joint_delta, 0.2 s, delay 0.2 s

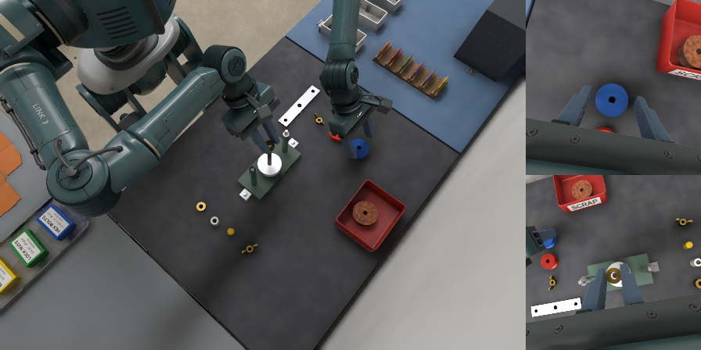R joints 89 19 -93 112 -122 89 95, 455 -11 149, 49 0 -87, 0 -100 0, 21. L joints 91 33 -117 89 -121 50 73, 593 174 38, 50 -1 -86, -1 -100 1, 62. Torso joints 429. Base. Camera 677 -271 864, -24 26 -94, 76 65 -2

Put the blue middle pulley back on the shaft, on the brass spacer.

R442495452481424460518490 L482495499488485490507500 B500500500
